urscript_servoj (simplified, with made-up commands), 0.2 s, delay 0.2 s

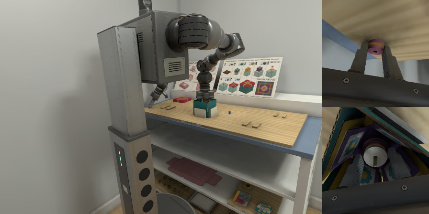R joints 84 -5 -115 82 -65 -2 126, 476 9 61, 0 0 -100, 79 -62 0, 46. L joints 87 39 -140 93 -71 5 -73, 346 477 34, -46 33 -82, -58 -82 0, 26. Torso joints 812. Base. Camera -465 -725 416, 59 76 -27, 78 -62 -8
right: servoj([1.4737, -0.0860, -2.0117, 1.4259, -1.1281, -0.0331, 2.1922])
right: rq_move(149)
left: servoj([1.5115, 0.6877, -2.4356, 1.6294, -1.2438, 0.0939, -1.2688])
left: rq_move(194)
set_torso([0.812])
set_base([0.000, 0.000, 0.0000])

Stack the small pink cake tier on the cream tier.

right: servoj([1.5868, -0.0561, -1.9276, 1.5387, -1.2117, 0.0294, 2.2639])
right: rq_move(150)
left: servoj([1.4925, 0.7763, -2.2928, 1.8557, -1.2050, -0.0841, -1.1212])
left: rq_move(218)
set_base([0.000, 0.000, 0.0005])
